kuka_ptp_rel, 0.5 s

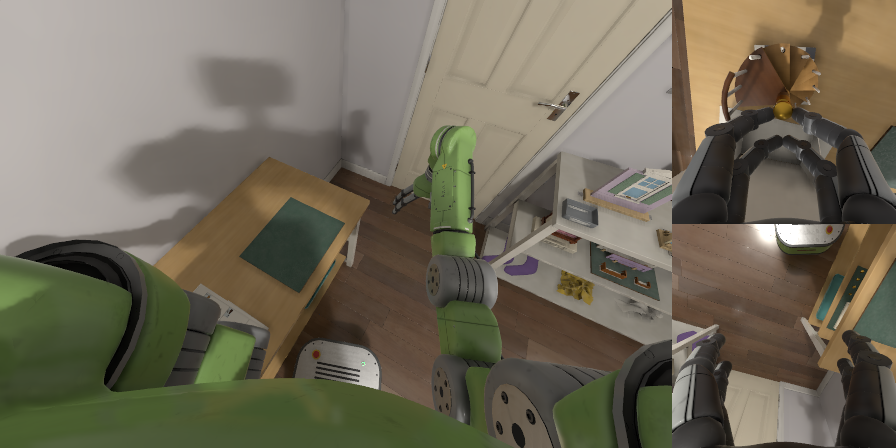R joints -2 6 71 34 123 144 35, 568 -178 277, 0 0 -100, 0 100 0, 126, tips 18 -74 147, 18 74 147, -18 74 147, -18 -74 147. L joints 93 -8 87 21 132 131 -146, 59 635 225, -1 -7 -100, 99 -10 0, 17, tips 20 15 145, 18 -18 146, -18 -8 147, -18 6 147. Torso joints 838. Base. Camera 100 12 871, 53 9 -85, 17 -99 0

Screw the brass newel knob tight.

R: PTP_REL {A1 0.11, A2 -0.07, A3 0.04, A4 0.03, A5 0.05, A6 -0.01, A7 -0.08}
L: PTP_REL {A1 0.03, A2 -0.28, A3 0.26, A4 0.10, A5 -0.03, A6 0.06, A7 -0.06}
L: GRIP(35.8)
L: SET_thumb({thumb_x -1.1, thumb_y 11.7, thumb_z 1.0})
L: SET_index({index_x 0.0, index_y -8.9, index_z 0.5})
L: SET_middle({middle_x 0.0, middle_y -14.4, middle_z -0.2})
L: SET_ring({ring_x 0.0, ring_y 16.3, ring_z -0.2})
